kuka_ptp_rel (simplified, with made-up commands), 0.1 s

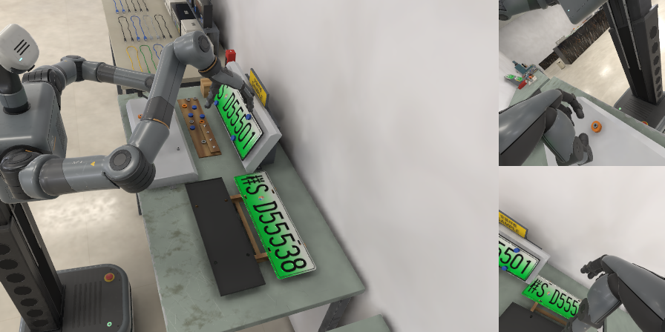R joints 99 49 -57 91 74 -95 61, 629 -54 488, 0 0 -100, 100 0 0, 96, tips 17 -13 122, 29 106 123, 6 107 125, -18 107 121. L joints 12 70 -16 118 109 -83 -69, 412 251 103, -5 -4 -100, 25 97 -5, 15, tips 17 -25 108, 26 -68 109, 6 -44 75, -13 -40 66. Torso joints 720. Base. Camera 388 -1045 1209, 23 69 -69, 97 -23 9

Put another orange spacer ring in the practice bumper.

R: PTP_REL {A1 -0.02, A2 0.06, A3 0.03, A4 0.08, A5 0.02, A6 -0.01, A7 0.02}
L: PTP_REL {A1 -1.37, A2 0.60, A3 1.39, A4 -0.57, A5 0.17, A6 1.65, A7 1.75}
L: GRIP(14.7)
